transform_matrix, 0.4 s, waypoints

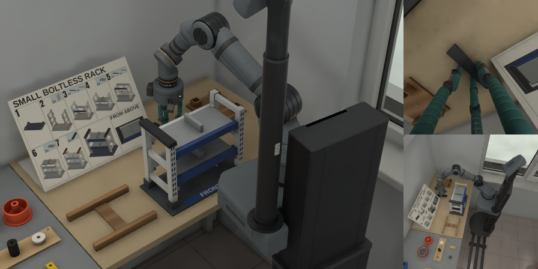R 630 73 17, 5 2 -100, -31 95 0, 40. Base. Camera -937 861 1311, 69 -40 -60, -51 -86 -1
matrix: -0.948 -0.314 0.050 0.630 -0.314 0.949 0.016 0.073 -0.052 0.000 -0.999 0.017; gripper: 0.040
base: 0.000 0.000 0.000

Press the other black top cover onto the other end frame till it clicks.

matrix: -0.951 -0.303 0.055 0.593 -0.303 0.953 0.013 0.060 -0.056 -0.004 -0.998 0.157; gripper: 0.031
